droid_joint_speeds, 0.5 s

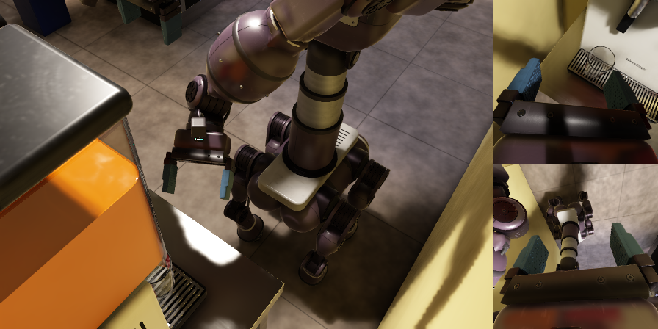R joints 91 60 -62 109 -73 100 -109, 505 -145 1330, 0 0 -100, 0 -100 0, 94. L joints 117 22 -129 98 -119 71 -45, 647 69 1150, 75 42 -51, 44 -89 -9, 94. Torso joints 338. Camera 948 405 1788, -50 -37 -79, -60 80 1

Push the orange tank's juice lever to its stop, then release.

[0.01, -0.01, 0.00, -0.01, 0.00, 0.00, 0.00, 0.00, -0.35, -0.29, 0.03, -0.65, -0.33, 0.46, 0.08, 0.00, -0.002]
